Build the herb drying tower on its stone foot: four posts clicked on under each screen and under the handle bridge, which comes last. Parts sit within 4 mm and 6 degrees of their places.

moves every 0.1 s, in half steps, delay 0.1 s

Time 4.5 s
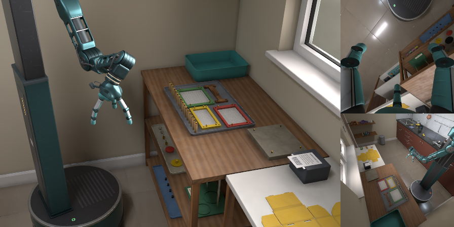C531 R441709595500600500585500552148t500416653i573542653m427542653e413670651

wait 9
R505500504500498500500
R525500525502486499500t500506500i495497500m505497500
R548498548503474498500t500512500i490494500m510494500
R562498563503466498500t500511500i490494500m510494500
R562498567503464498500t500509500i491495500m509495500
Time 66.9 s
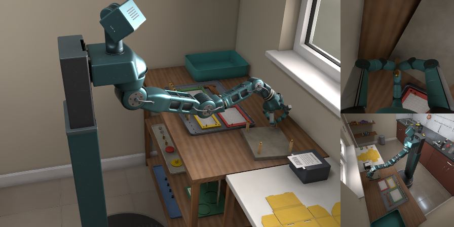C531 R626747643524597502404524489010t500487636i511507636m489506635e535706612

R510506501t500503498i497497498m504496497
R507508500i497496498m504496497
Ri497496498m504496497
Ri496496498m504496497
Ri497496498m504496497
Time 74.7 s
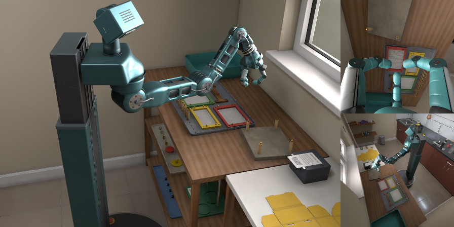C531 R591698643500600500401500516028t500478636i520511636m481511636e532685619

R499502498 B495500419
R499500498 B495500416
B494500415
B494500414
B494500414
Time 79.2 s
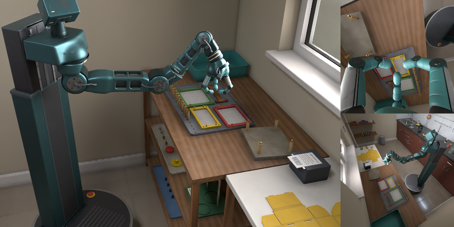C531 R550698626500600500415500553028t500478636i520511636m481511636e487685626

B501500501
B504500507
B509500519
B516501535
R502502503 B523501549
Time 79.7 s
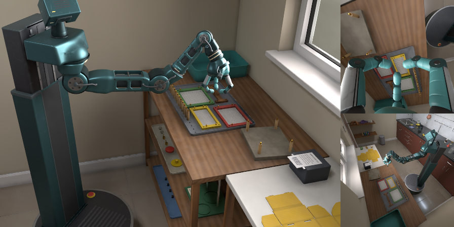C531 R551698628500600500414500552028t500478636i520511636m481511636e488685627

B528502560
B533502569
R501500502 B536503577
R501500502 B539503581
B540504584
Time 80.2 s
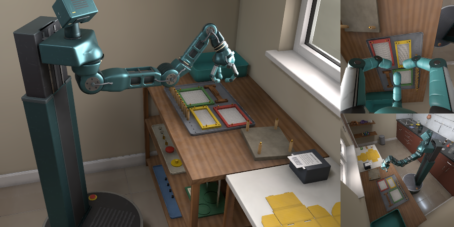C531 R560698657500600500406500533028t500478636i520511636m481511636e499685644

B540504583
B539504581
R498500501 B536504574
B533503566
B528503555
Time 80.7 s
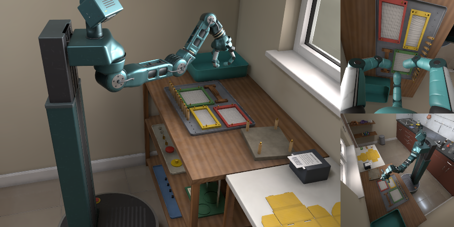C531 R561698701500600500400500504028t500478636i520511636m481511636e506685670

B523502544
R501498497 B517502533
R500498496 B511502519
hold
R500498496
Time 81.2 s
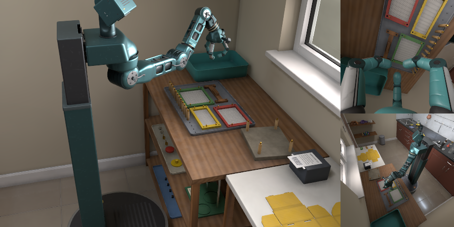C531 R557698723500600499401500489028t500478636i520511636m481511636e507685684

hold
hold
hold
R499504503m499501500 B500500500
R489520509500502500500t500494500i505503500m494503500
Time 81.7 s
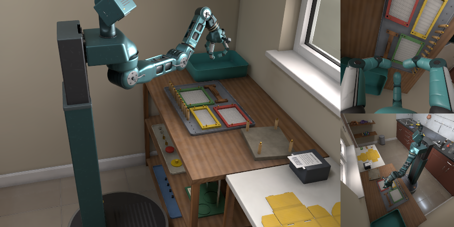C531 R558698722500600500401500489028t500478636i520511636m481511636e508685683

R475542517500506500500t500491500i508504500m492505500
R464564529499510498500
R455578537497514499500
R450586540497518499500
R450590540499522498500
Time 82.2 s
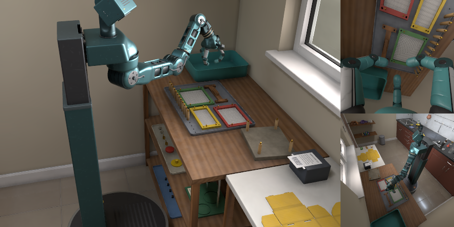C531 R551711728500600499400500496045t500469636i527515636m473515637e502694686

R450590540499522498500
R450590540497522499500
R450588540497520499500
R451588539500518500500
R456582536500514500500
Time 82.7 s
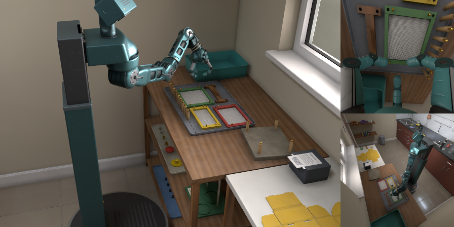C531 R538734739501600497401501516046t500468636i527516636m473516637e491703690

R464572529500512500500
R477560519
R486546511500504500500
R493526504
hold
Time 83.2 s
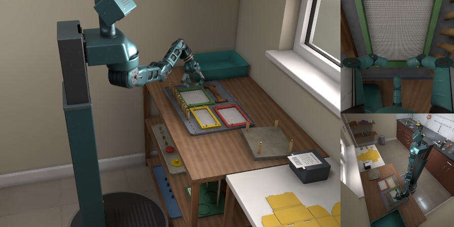C531 R529752745501600496403502524046t500468636i527516636m473516637e485705692

R500500500
hold
R500502500
R500512500
R500522500502498499500
R501530497
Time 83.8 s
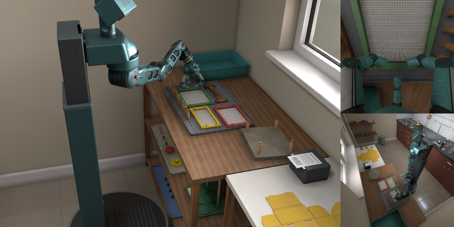C531 R529754746501600496403502525046t500468636i527516636m473516637e485705692

R502530499
R500518500
R500506500
hold
hold
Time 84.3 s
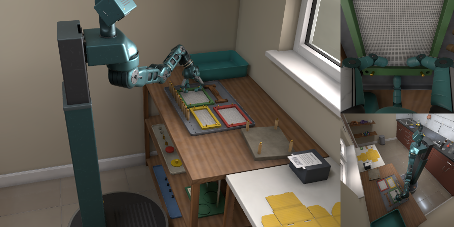C531 R529760746501600497403502524046t500468636i527516636m473516637e484707691

R500502500t500502500i498499500m503499500
R500504500t500504500i496498500m504497500
hold
Rt500505500i496498500m499500500
Rt500504500i496498500
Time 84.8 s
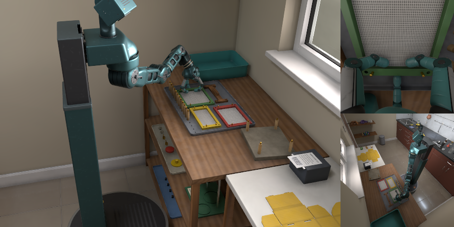C531 R529760746501600497403502524040t500472636i524514636m476514637e484707691

Rt500504500i496498500m498501500
Rt500503500i496498500
Rt500503500i496498500
Rt500503500i496498500
R500500500t500503500i496498500
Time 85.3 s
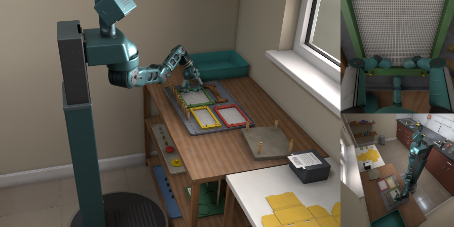C531 R529760745501600497403502524033t500477636i519511636m474515637e484707691

Rt500503500i496498500
Rt500503500i496498500
Rt500503500i496498500
Rt500503500i496498500
Rt500503500i496498500
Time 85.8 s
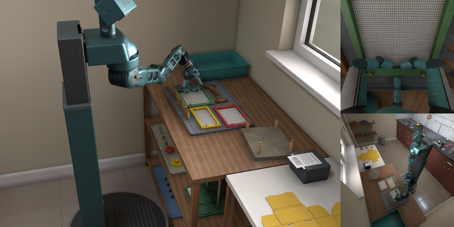C531 R529761746501600497403502524026t500482637i514508636m474515637e484707691

Rt500503500i496498500
Rt500504500i496498500
Ri496497500
Rt500504500i500500499
Rt500504500i501500500
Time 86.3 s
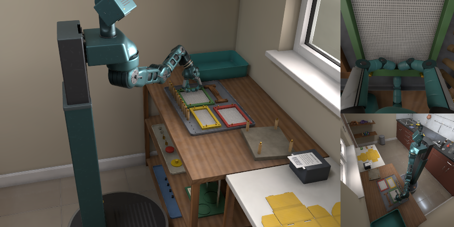C531 R529760746501600497403502524019t500487637i509505637m474515637e484707691

Rt500504500
Rt500504500
Rt500504500
Rt500501499i499500499
Rt500505495i492495494m510494495
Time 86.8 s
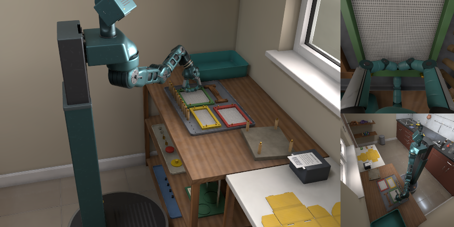C531 R529760746501600497403502524016t500492637i509505637m474515637e484707691

Rt500510490i484491486m518490489
R500494500t500512489i483490485m520489487
R500486500t500509492i488493489m516491490
R500476500t500509493m516491491
R500470500
